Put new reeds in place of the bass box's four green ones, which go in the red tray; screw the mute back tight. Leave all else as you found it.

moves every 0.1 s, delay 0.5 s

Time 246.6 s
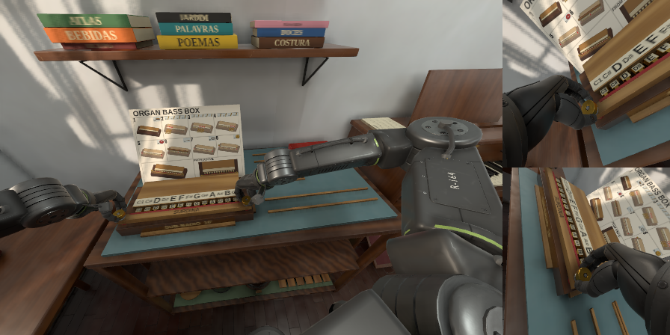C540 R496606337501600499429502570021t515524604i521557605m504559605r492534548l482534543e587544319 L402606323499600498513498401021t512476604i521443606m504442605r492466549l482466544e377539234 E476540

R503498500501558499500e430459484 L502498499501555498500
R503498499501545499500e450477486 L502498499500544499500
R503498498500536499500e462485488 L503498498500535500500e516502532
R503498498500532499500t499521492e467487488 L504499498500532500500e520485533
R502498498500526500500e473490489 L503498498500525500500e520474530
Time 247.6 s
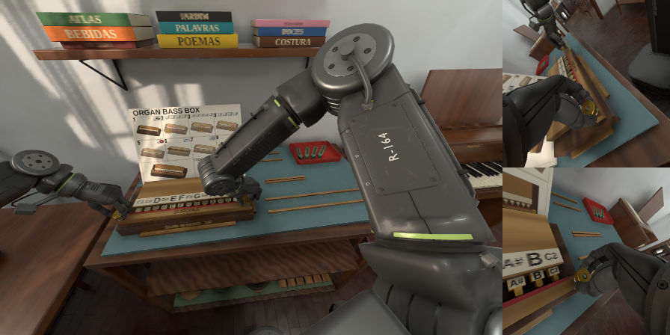C540 R497605337500600500573500568021t514522605i521556605m504557605r491536547l481535543e536513318 L402605323500600500401500486021t512477604i520444605m504443605r491465547l482464543e384551251 E476540

Rt499511497i499496499m501495498 Lt502488497i499506498m500506498
R502499498499496500500t500501500i500501500m500500501 L502498499500495500500t500501500i500501500m500501500
R502499498499475500500t500499500m500501500 L502499499500476500500i500499500m500499500
R502499498499451501500t499499500i500502500m499502500 L501499498500453500500t500501500i500499500m500498500e479499463
R501500498499435501500t499499500i500502500m500503500 L501499498500438500500t500501500i500498500m500498500
R500500498499430501500t499499500i500503500m500503500e560507509 L501498499501433500500t500502500i500497500m500498500
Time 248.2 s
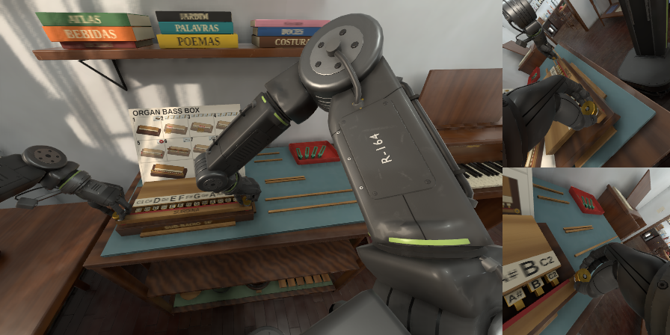C540 R496605337501600500584499554021t514522604i521555605m504557605r491536547l481535543e532512316 L402605323500600500400500504021t511478604i520445605m504443605r491465547l482464543e387546255 E476540

R500501498499432501500t498497499i500504500m500503500r500500502l500499503e577528517 L501498501501436500500t501505500i499494500m500496500r500501503l500502502
R500501498499436501500t498498500m500502500r500499503l500499502e588546518 L502498501502440499500l500501502e501464479
R500500498499443502500i499502500m501502500r500499506l501498505e584552510 L503498501502446499500t501502500m501497500r500501506l500501503
R501499499500451502500l500500503e572551502 L503498499502454499500i500500499m501501500e517456504
R501499499500457502500l500500503e559545496 L502498498501460500500t501500500i500501500l501502503e514470506
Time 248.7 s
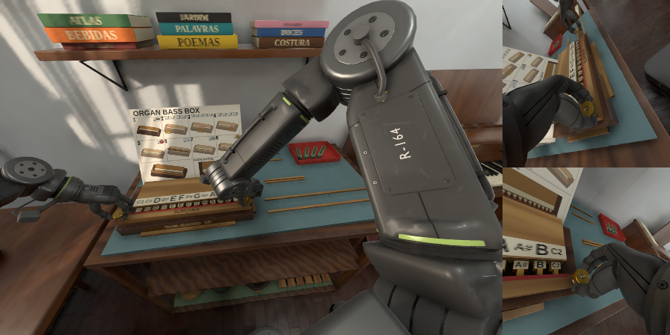C540 R497605337501600500552499586028t515518605i521558605m504559605r491536547l481535543e538509316 L402606323499600499409499459026t511480605i521442606m504439606r491465547l482464543e381544245 E476540

R500499500501459502500r500500502e548541493 L501499498501462500500r500500502l501501503e504494503
R500499499500455502500e539532490 L501499499501458500500r500500502l501501502e495515503
R500499499500449501500l501500501 L500499500501452500500l500500501e491529506
R501499500500445502500r500500501e518510492 L499498501501447500500l500500501e495531515
R499498501500445503500e511520498 L499498500501446501500l500500501
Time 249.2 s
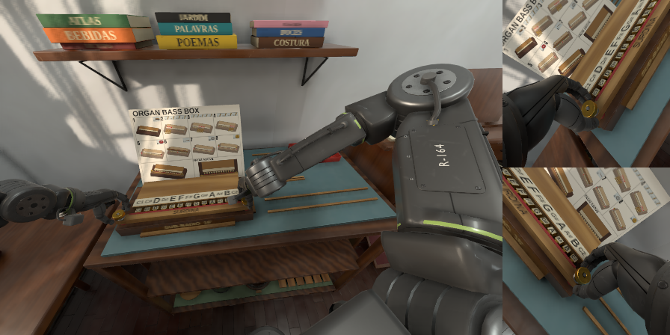C540 R496606337502600499457502590034t513516605i520562605m505563605r491535553l481534548e571525321 L402606324500600499481499402035t512484605i520437605m505436606r491466553l481466546e381528237 E476540

R499497502500446503500r500499501l500499501e506533504 L500499500501447501500l500500501e515502535
R500497501500442503500 L502500500500445501500e527487544
R501498500499436503500 L502500499499439500500e543471552
R500498500499431503500 L501500498499434500500e559462556
R499498499499429503500t500501500i500501501m500499500 L500498498499432501500t500499500i500501500m500501500e568465555
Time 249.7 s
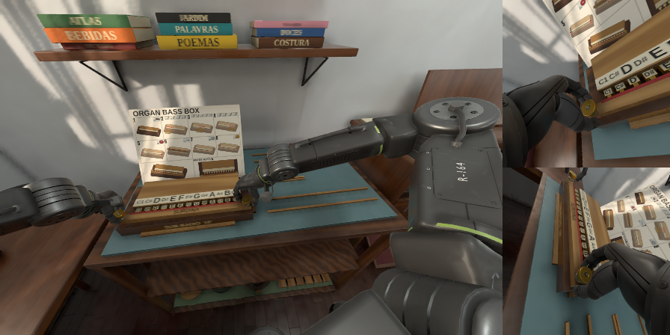C540 R497606336503600499411503545034t513516605i520562605m505563605r491535555l482534549e586536317 L402606324501600499542499409034t513484605i520437606m505437606r491466555l482467549e380533239 E476540

R499498499499443503500t500507500i500495501m500494500 L500497499500446502500t500494500i500507500m500507500e554480541
R499498499499467502500t500511500i500489500m500489500 L501496500500469501500t500489500i500506500m500511500
R499499499500488501500t500505499i500497499m500498499 Lt500495500i500506500m500506500
Rt500511497i499497499m500495498r500500498l501500498 Lt500499500i500503500m500502499
Rt501520493i499494497m499493496 Lt501491497i499507498m500506497r500500499
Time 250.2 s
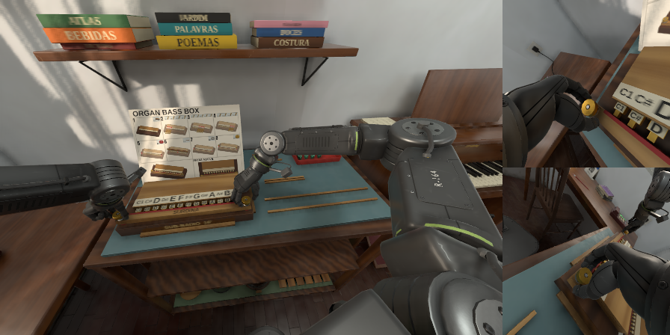C540 R497606337502600500416502447034t513516605i520562605m505563605r491534556l482533550e582546322 L402606323501600500599499486034t513484605i520438606m505437606r491466555l482467550e394526257 E476540

R500499499500501500500i499493498m499492497r500500497 L501500499500501500500t502482495i498510497m499510496r500500497l501500498
R500499499501516500500t501521493i499492498m500491497l501500498 L500499499500516500500t502478492i498513496m499512495
R500499499501540500500r500500498e527495488 L500499498500538500500
R500499499501560500500t500520493r500500498l501500498 L500499498500557500500r500500498l501500498e468497467
R500499499501569500500t500517494i499493498m499492497r500500498l500500498 L501499498500566500500r500500498e448517454
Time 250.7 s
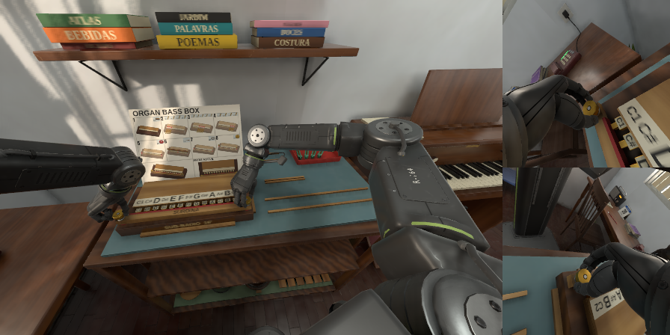C540 R496606337500600500443500418024t513521605i520557605m505558605r491534555l482533550e573549326 L402605323500600500597500524025t513480605i521442606m506442606r491466555l482467550e407521267 E476540

R500499500501567501500t501518493i499491497m499490496r500500498 L501499499500565500500i498513496r500500498l500500498e439536447
R499499500500562502500t502518494m499489496r500500498l500500498 L501499499501560500500e443547446
R500499499500558501500r500501498l500501498e511497492 L500499499501557500500t500481494r500500498l500500498e454548449
R501499499500559501500r500501498e504510499 L500499499501558500500
R501499500501563501500 L501499499500561500500e477529460
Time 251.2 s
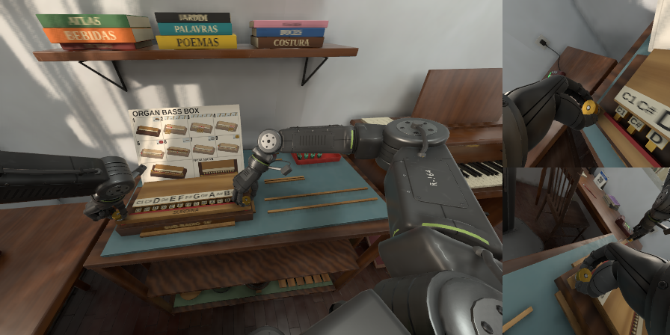C540 R496606337502600500410502456021t513524604i520556605m506559605r491533551l483533546e580547323 L402606324500600500597500476021t514477604i521442606m504444605r491467552l483467547e402519262 E476540

R501499501502564501500 L501498498501561499500r500499499l500499499
R501498501502562501500 L500499498501559499500
R501499500501560500500e451481521 L500499499501557499500e494523494
R501499500501560500500e436459518 L501498499501557500500
R501499500501562499500e420436508 L501498499501559499500m501512495r500499499l500499499
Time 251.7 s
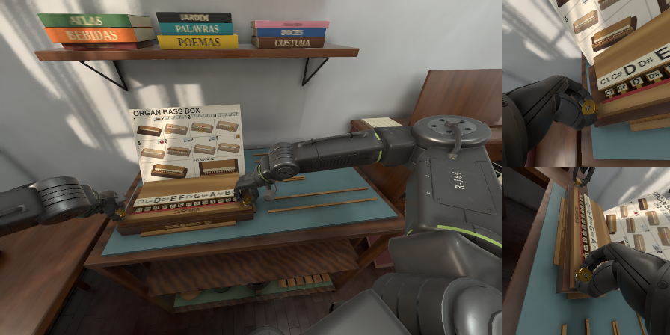C540 R497606336502600498412502547020t513524604i520556605m505558605r492534548l482534544e590543317 L402606324500600499538499408021t513477604i521443605m504443605r492467549l482467544e380535240 E476540

R502498500501566499500t499518494m500491497r500501499l500501499e410430495 L501499499501563498500
R503498500501566498500e414441486 L502499498500564498500
R503498500502556499500e433462485 L502498498500554498500
R503498499501544499500e453479487 L502498498500543499500i497514496r500499499
R504498498500535500500e464485488 L503498498500534500500e516500531
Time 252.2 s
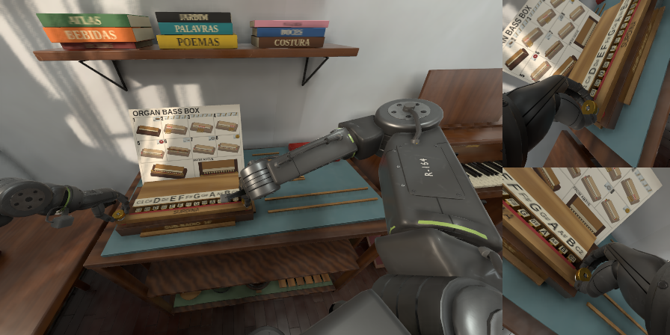C540 R496606336500600498487502599021t514524604i520556605m505558604r492534548l482534543e573538325 L402606323498600499451498413021t512476604i521442605m504443605r492466548l482466544e376545232 E476540

R503498498500532500500i498493498m500493498r500501500e467487487 L504499498500532500500t504482494i497513496m500512496e520483533
R503498498500524500500t499510497i499497499m500497499e475491490 L502498498500524500500t502491498i499506499m500506499e520474529
R502499498500513500500t499500500i500501500m500501500r500499500 Lt501499500i501499500m500499500r500501500
R503499498499489500500t500499500r500499500 L501498498500489501500t500499500i501498500m500498500
R502499499499462500500t500499500i500502500m500502500e515492497 L501499498499462501500t501500500i500497500m500498500
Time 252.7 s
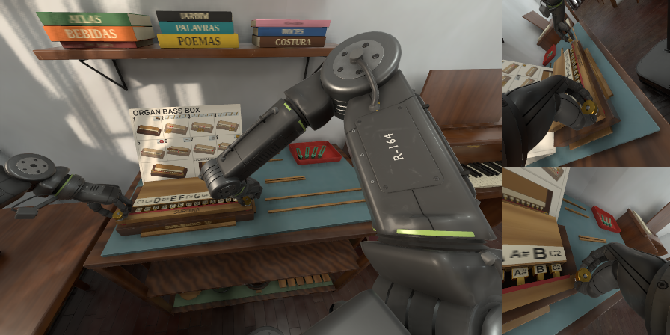C540 R496605337500600500567500574021t514522604i520555604m505557604r492535547l482535543e542516320 L402606323500600500403500477021t511476604i521443605m505442605r492464547l482465543e381552246 E476540

R501500499499440501500i500502500m500503500 L501499498500442501500t501501500i500497500m500498500e476497454
R501500497499430501500t498499499i500504500m500504500e551500505 L501499498500433500500t501502500i500496500m500497500
R500501496498430501500i500502500m500502500e572520515 L502497499501434499500t501505500m500495500r500501502l500501503
R500501497499435501500t498499499e585540519 L503497501502438499500t501504500i499498500m501496499r500501505
R500501499499440502500t499498500i500501500m500501500r500500502l500500502e587551513 L503498501502443499500r500501504l501501505
